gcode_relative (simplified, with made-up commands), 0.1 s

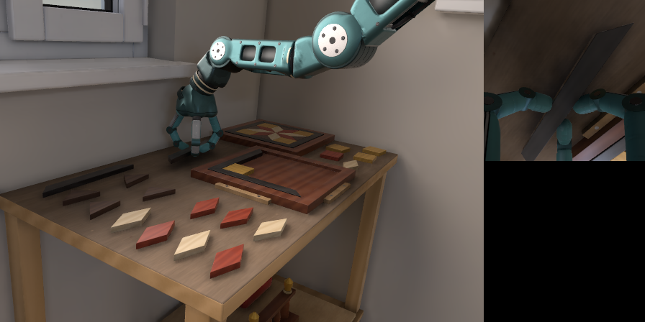R 595 226 15, 0 0 -100, -79 -61 1, 26, tips 0 -24 136, 17 10 136, -18 10 136. Base. Camera -275 598 308, 83 -47 -30, -47 -88 8

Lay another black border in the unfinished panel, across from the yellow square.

G91 G1 X-16.9 Y-13.0 Z6.1 A-0.3 B0.5 C0.0 S11.5
